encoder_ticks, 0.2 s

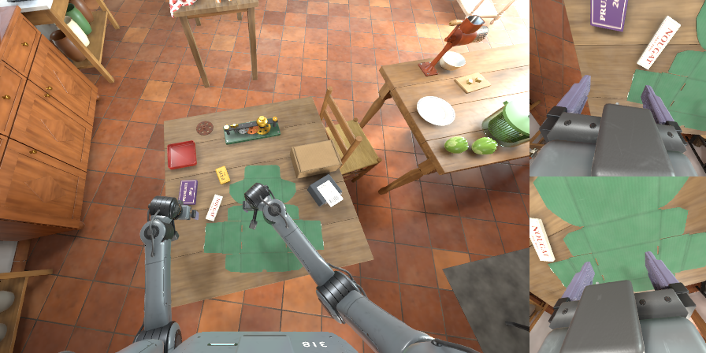R joints 7 -5 -36 81 -9 -90 45, 392 25 151, 0 0 -100, 0 -100 0, 94. L joints -13 2 13 106 -17 -90 5, 357 339 168, 4 9 -99, 1 -100 -9, 94. Torso joints 659. Base. Head 0 69. Camera 216 0 986, 36 0 -93, 0 -100 0
2130,1989,1640,2970,1950,1025,2558,94,1900,2068,2197,3254,1853,1019,2107,94,659,0,0,2048,2047,2830

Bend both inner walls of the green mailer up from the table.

2130,1989,1640,2969,1950,1026,2558,94,1879,2113,2143,3214,1733,1096,2291,94,660,0,0,2048,2049,2830
